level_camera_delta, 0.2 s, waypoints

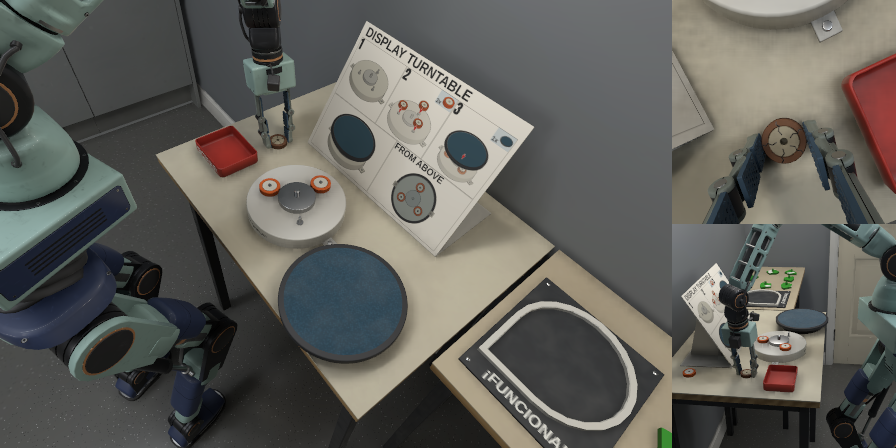R -86 672 783, 9 98 -16, -88 0 -47, 42. Base. Camera 696, 6 79 61, 100 -8 0

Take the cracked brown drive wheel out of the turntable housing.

R500500500500500500518 B500500500
